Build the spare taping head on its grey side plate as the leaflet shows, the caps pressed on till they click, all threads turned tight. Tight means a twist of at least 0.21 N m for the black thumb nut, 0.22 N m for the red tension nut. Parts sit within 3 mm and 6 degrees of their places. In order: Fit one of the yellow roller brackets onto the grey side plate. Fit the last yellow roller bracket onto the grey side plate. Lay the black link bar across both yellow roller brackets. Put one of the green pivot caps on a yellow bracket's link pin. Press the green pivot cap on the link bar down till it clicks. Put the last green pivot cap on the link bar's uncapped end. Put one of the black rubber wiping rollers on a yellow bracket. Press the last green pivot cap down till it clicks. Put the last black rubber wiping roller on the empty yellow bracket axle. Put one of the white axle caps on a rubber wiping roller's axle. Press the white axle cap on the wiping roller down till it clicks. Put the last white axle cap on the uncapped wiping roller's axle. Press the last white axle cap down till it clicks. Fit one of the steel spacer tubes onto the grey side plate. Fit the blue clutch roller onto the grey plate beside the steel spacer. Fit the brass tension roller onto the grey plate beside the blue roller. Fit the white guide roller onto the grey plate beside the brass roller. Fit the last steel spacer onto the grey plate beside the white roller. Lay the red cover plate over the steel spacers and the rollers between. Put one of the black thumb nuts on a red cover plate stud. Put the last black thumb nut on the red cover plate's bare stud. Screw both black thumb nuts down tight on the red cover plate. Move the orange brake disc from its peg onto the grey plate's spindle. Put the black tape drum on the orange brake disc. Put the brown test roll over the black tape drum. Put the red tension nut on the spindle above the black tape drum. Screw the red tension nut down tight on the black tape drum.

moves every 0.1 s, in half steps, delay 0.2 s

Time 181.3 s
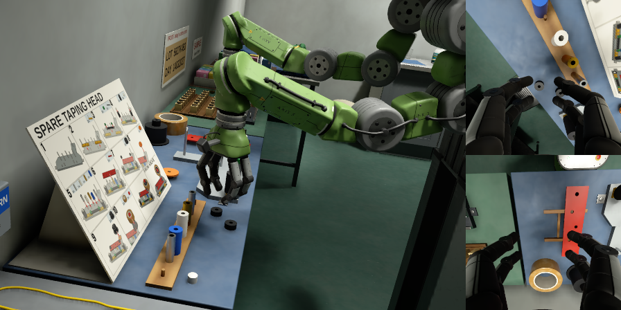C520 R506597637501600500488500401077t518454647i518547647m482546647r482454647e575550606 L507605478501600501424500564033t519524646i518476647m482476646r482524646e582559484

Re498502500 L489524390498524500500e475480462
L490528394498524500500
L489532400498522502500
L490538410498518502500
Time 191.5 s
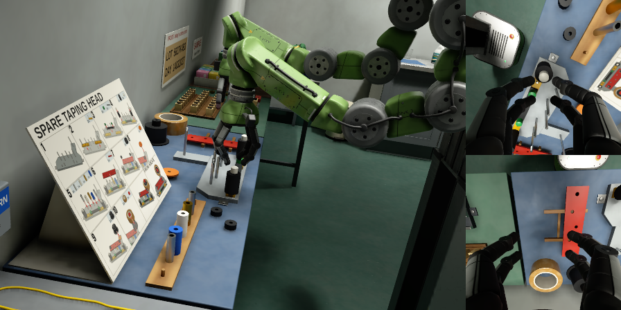C520 R506597638501600500488500401077t518454647i518547647m482546647r482454647e575550606 L513603525500600500404500473026t519521646i518479647m482479647r482521647e582563498

L502500498t500496500i500506500m500505500r500494500
L502502498500498500500
Lt500496500m500505500
Lt500496500i500506500m500505500r500494500
Lt500496500i500506500m500505500r500494500
Lt500496500i500506500m500505500r500494500
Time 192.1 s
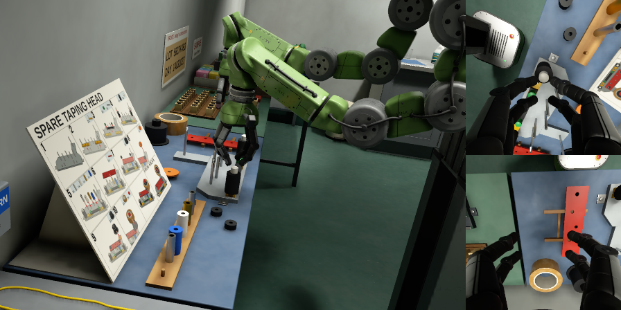C520 R506597638501600500488500401077t518454647i518547647m482546647r482454647e575550606 L513603525500600500404500472018t519518646i518483647m482483647r482516647e582563498

Lt500496501i500506500m500505500r500494500
L504500497t500496501i500506500m500505500r500494500
L502506498t500495500i500506500m500505500r500495500
L502512498500502502500t500494500m500506500
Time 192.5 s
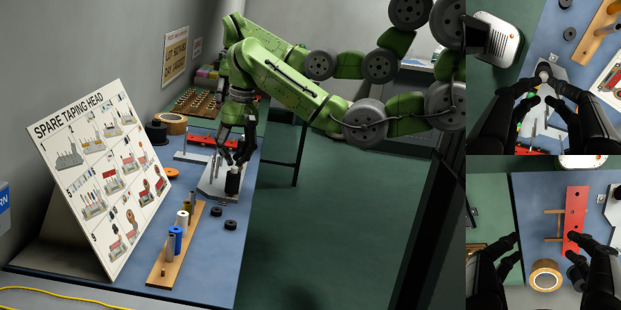C520 R506597638501600500488500401077t518454647i518547647m482546647r482454647e575550606 L513603525500600500404500472006t519512647i518490647m482489647r482509647e582563498

L502516498t500497498i500504498m500503498r500496498
L504524497t500494497i500509496m500509496r500490495
L502530498
L502534498m500508496
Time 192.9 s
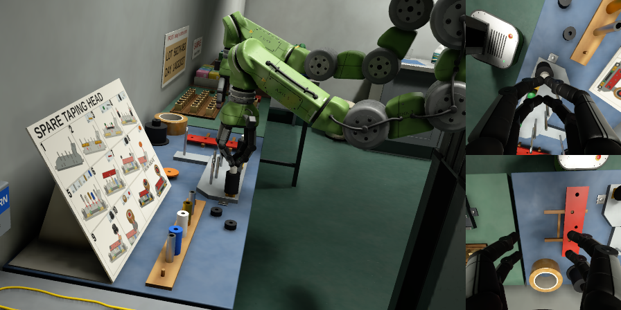C520 R507597638500600500488500401077t518454647i518547647m482546647r482454647e575550606 L513603525499600500404499473000t519508647i518493647m482493647r482506648e582564498

L502536498
L501538496
hold
L503538495
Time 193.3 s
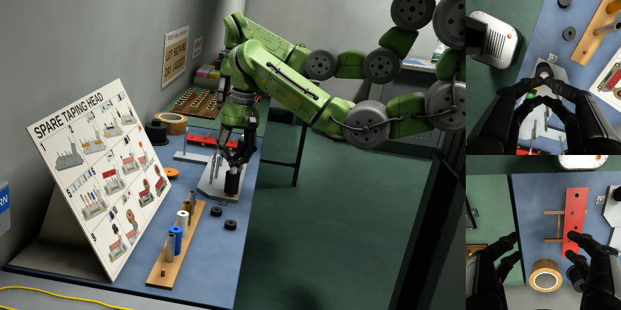C520 R507597637500600500488500401077t518454647i518547647m482546647r482454647e575550607 L513604525498600499404498473000t519508646i518493645m482493646r482505647e582564498

hold
hold
L501518496505500495500t500495499m500507497
L501500496t500500499i500504499m500501498r500498498
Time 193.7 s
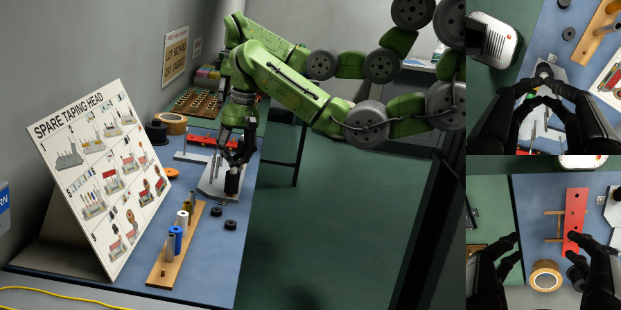C520 R507597638500600500488500401077t518454647i518547647m482546647r482454647e575550607 L513604525498600498404498472000t519508646i518492645m482493646r482505646e582564499

L499480496t500509501i500492501m500491500r500510500
L496466490t500516500i500483500m500484500r500519500
L482468467502502502500t500515501i500482501m500484501r500518501
L463484439
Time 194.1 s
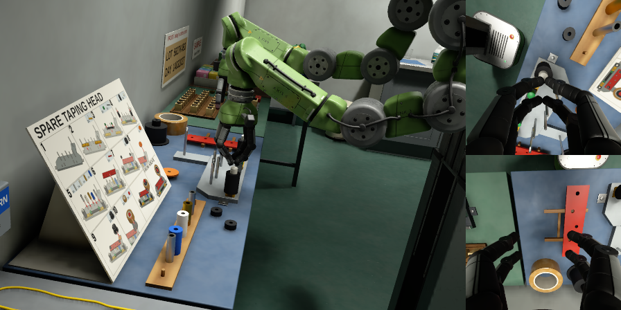C520 R505598638501600500488500401077t518454647i518547647m482546647r482454647e575550607 L512602524501600500404500472005t519512646i518491646m482490646r482508646e582563498

L446502422
L437518416
L433526416
L440530421
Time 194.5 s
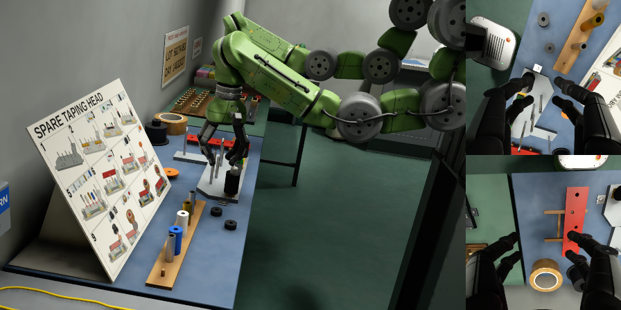C520 R507597638500600500488500401077t518454647i518547647m482546647r482454647e575550606 L503600511501600500404501473032t519524647i518476646m482476647r482524647e576559496

L457530439
L475526462
L489512482
L499502494
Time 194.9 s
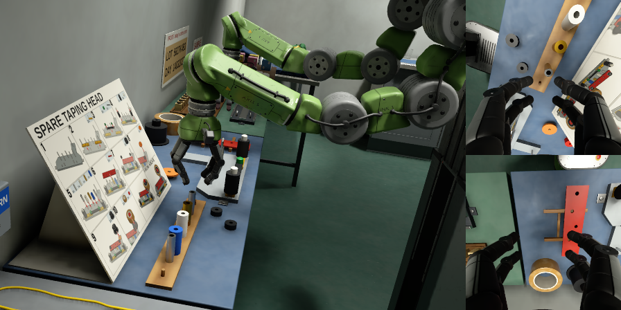C520 R506597637501600500488500401077t518454647i518547647m482546647r482454647e575550606 L492606498501600501404501473033t519524647i518476647m482476647r482524647e567560491

hold
hold
hold
L502510500t500495500i500505500m500505500r500495500
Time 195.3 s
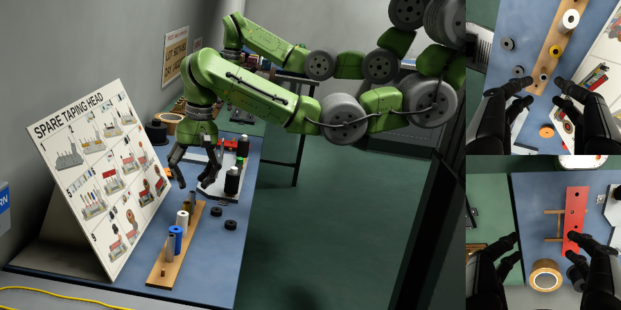C520 R506597638501600500488500401077t518454647i518547647m482546647r482454647e575550606 L490608495500600500404500473033t519524647i518476647m482476647r482524647e566560490

L502518500
L502522502t500495500i500505500m500505500r500494500
L502524500t500495500i500505500m500505500r500494500
L502520500t500495500i500505500m500505500r500494500
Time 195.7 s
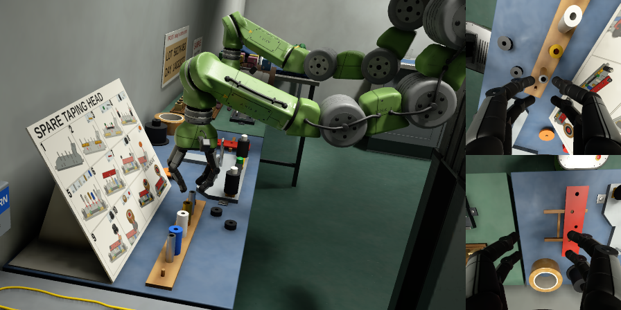C520 R506597637501600500488500401077t518454647i518547647m482546647r482454647e575550606 L490610495500600500404500473026t519521647i518479647m482479647r482521647e566561490

L502512500t500495500i500505500m500505500r500494500
Lt500495500i500505500m500505500r500494500
Lt500495500i500505500m500505500r500494500
Lt500499500i500501500m500505500r500494500
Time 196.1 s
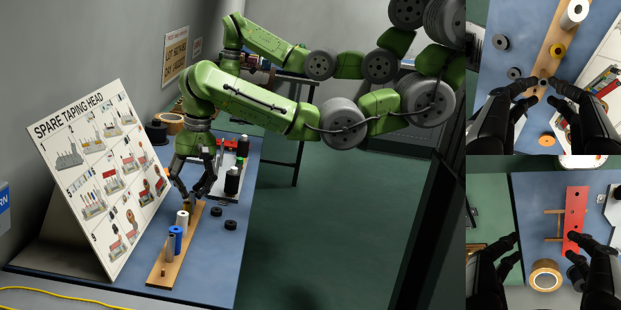C520 R506597637501600500488500401077t518454647i518547647m482546647r482454647e575550606 L490614496500600500404500473014t519514647i518485647m482485647r482514647e566563490

Lm500505500r500494500
Li500500499m500505500r500494500
Lm500505500
Lt500498499i500502499r500498499
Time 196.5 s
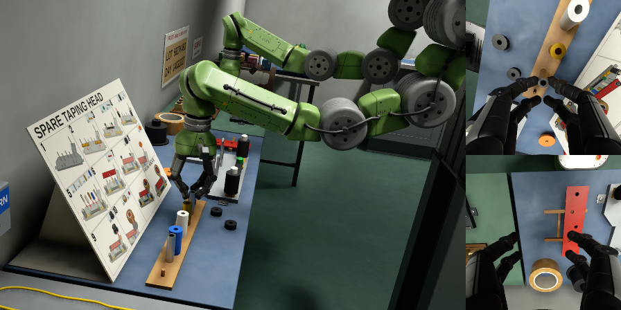C520 R506597637501600500488500401077t518454647i518547647m482546647r482454647e575550606 L490614496500600500404500473013t519514647i518485647m482490647r482507647e566563490

Lt500494498i500508497m500506497r500493496
Lt500490496i500515495m500512494r500487493
Lt500488495i500518493m500516491r500483491
L502496500
L502482500t500488495
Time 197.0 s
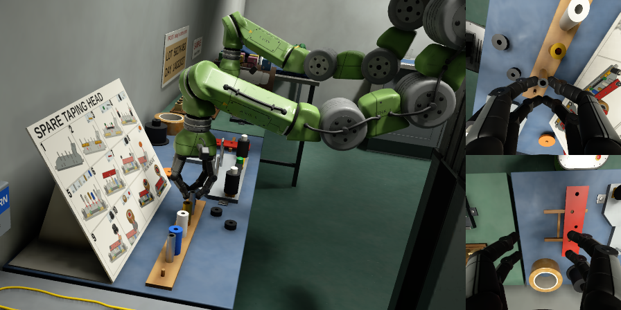C520 R506597637501600500488500401077t518454647i518547647m482546647r482454647e575550606 L490614496500600500404500473011t519513647i518485646m482493647r482505647e566563490

L502466502
L507448515
L508436535
L513438563
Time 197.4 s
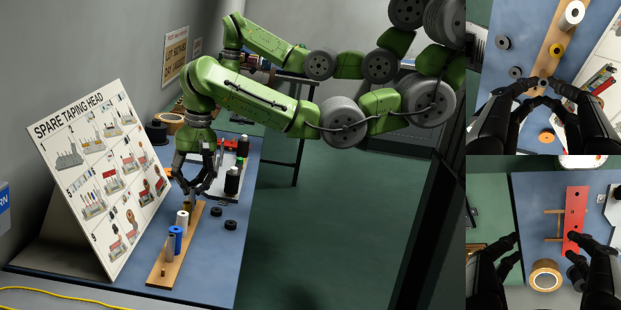C520 R506597637501600500488500401077t518454647i518547647m482546647r482454647e575550606 L490611496500600500404500473009t519512647i518487646m482494646r482504646e566562490

L517448584
L519460594
L517470599
L518476600
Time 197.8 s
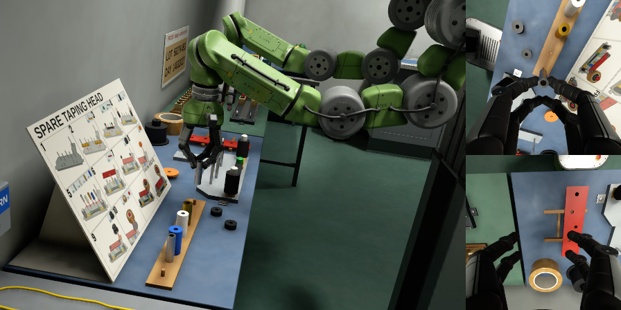C520 R506597637501600500488500401077t518454647i518547647m482546647r482454647e575550606 L492600506500600500404500473009t519512647i518487646m482494646r482504646e566556495

L518480600
L520486602
L520490600
L520492600
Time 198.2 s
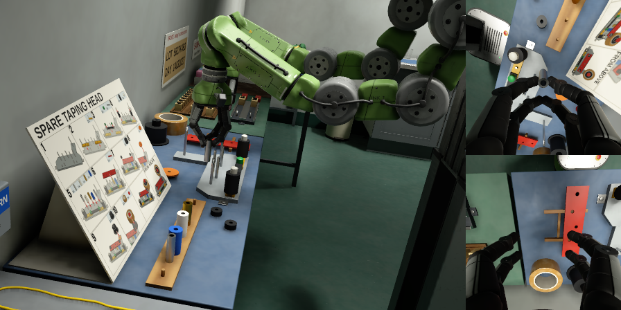C520 R506597638501600500488500401077t518454647i518547647m482546647r482454647e575550606 L496593531500600500404500473009t519512647i518487646m482494646r482504646e565553504

L520494600
L520496602
L520498600
L519502594
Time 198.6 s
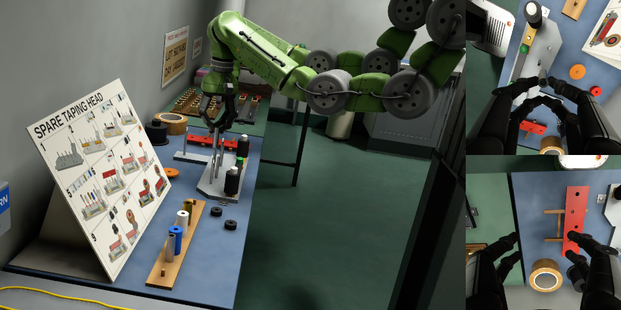C520 R506597638501600500488500401077t518454647i518547647m482546647r482454647e575550606 L500592553500600500404500473009t519512647i518487646m482494646r482504646e564551515

L517506588
L514508569
L510510545
L508506521
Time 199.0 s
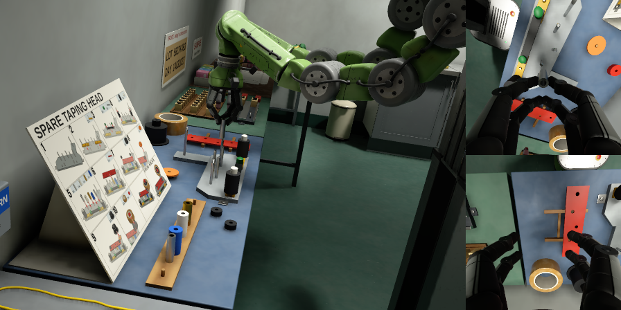C520 R506597638501600500488500401077t518454647i518547647m482546647r482454647e575550606 L504593575500600499404500473009t519512647i518487646m482494646r482504646e562548528

hold
hold
hold
hold
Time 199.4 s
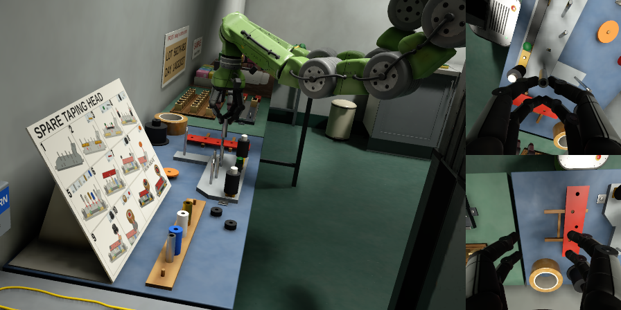C520 R506597638501600500488500401077t518454647i518547647m482546647r482454647e575550606 L505594582500600500404500473009t519512647i518487646m482494646r482504646e562547531

hold
L499500496
L499500496498500502500
L499502496
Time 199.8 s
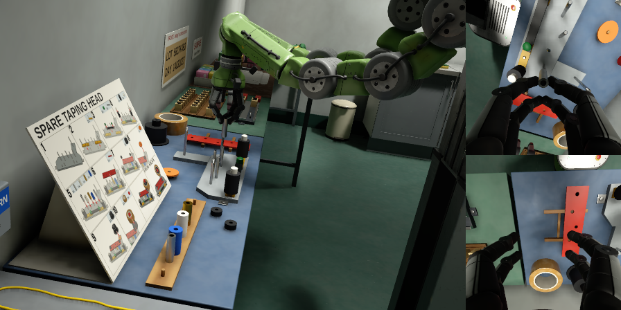C520 R506597638501600500488500401077t518454647i518547647m482546647r482454647e575550606 L505594582500600500404500473009t519512647i518487646m482494646r482504646e562547531

L501504496
L503504495
L504504497
L502506498
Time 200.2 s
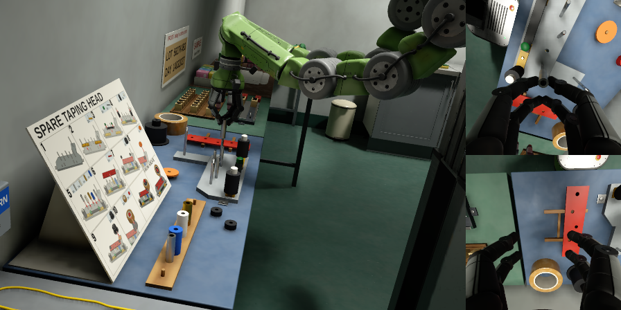C520 R506597638501600500488500401077t518454647i518547647m482546647r482454647e575550606 L504595581499600499404499473009t519512647i518487646m482494646r482504646e562547531

L502504498
hold
L504498497
hold
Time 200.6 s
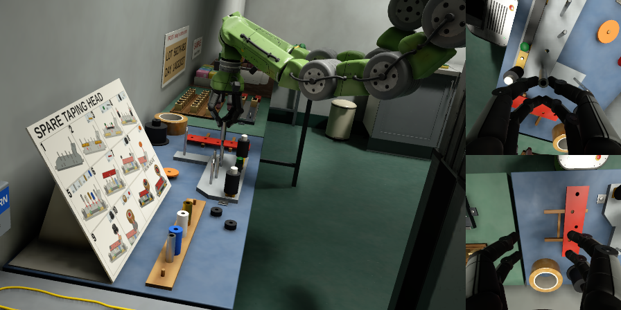C520 R506597638501600500488500401077t518454647i518547647m482546647r482454647e575550606 L504597581499600499404499473009t519512647i518487646m482494646r482504646e562548531

hold
hold
hold
L502512498
L502528498
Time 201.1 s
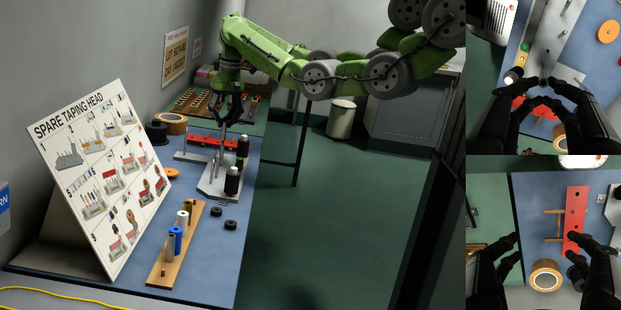C520 R506597638501600500488500401077t518454647i518547647m482546647r482454647e575550606 L505597581499600500404499473009t519512647i518487646m482494646r482504646e562548531

L502538498
L503544495
L503548495
L502548498
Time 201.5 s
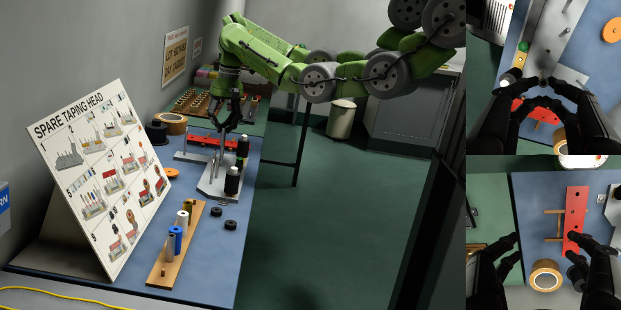C520 R506597638501600500488500401077t518454647i518547647m482546647r482454647e575550606 L504602581499600499404499473009t519512647i518487646m482494646r482504646e562550531

L502534498
L504520497
L502508498
hold
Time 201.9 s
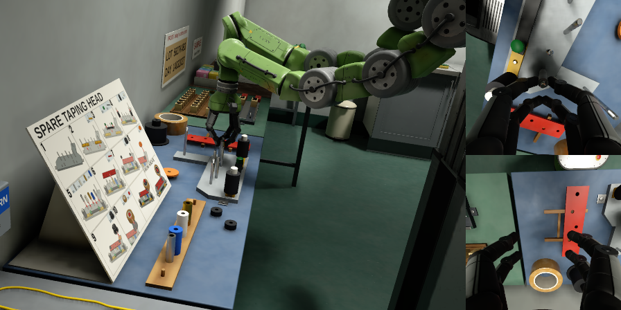C520 R506597638501600500488500401077t518454647i518547647m482546647r482454647e575550606 L505612581500600499404499473009t519512647i518487646m482494646r482504646e563553530

hold
hold
Lt500491496i500513495m500511495r500488494
L504498497500498500500t500497499i500504499m500504499r500496499
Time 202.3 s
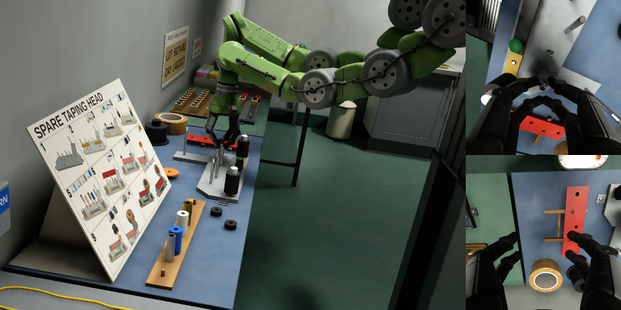C520 R506597638501600500488500401077t518454647i518547647m482546647r482454647e575550606 L505614581499600499404499473009t519512647i518486646m482494646r482504646e563553530

Lt500501500i500499500m500499500r500501500
Lt500501500i500499500m500499500
L502500498t500502500i500498500m500498500r500502500
L502496498t500502500i500498500r500502500
L501476496t500506500i500494500m500493500r500507500
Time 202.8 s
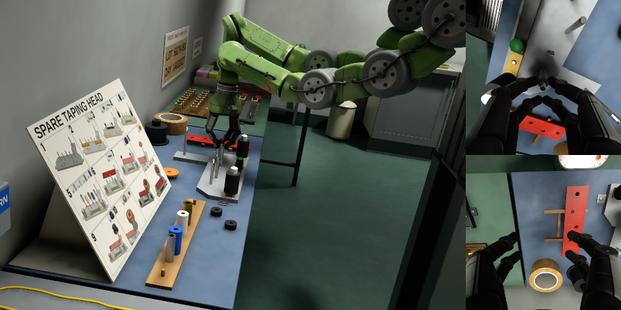C520 R506597638501600500488500401077t518454647i518547647m482546647r482454647e575550606 L505613581499600499404499472013t519514647i518485647m482492647r482506647e563553530

L501454496500502500500t500510500i500489500m500487500r500516500
L502444486500504500500t500514500i500485500m500482500r500521500
L501444471500504500500i500489500m500485500
L495452438500508500500i500495500m500490500
